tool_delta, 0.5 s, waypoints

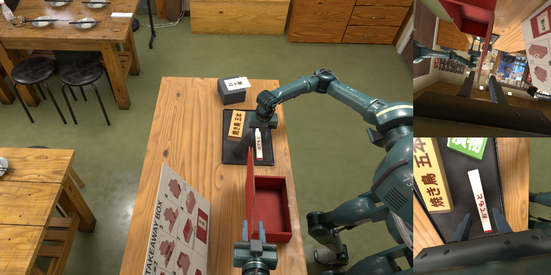R 223 1028 867, 1 100 0, 100 -1 -5, 47. L 129 855 386, 7 24 97, -100 0 7, 32. Base. Camera 1940, 0 77 64, 100 0 0

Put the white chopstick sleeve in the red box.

R499500546500500500494 L500500500 B500500500
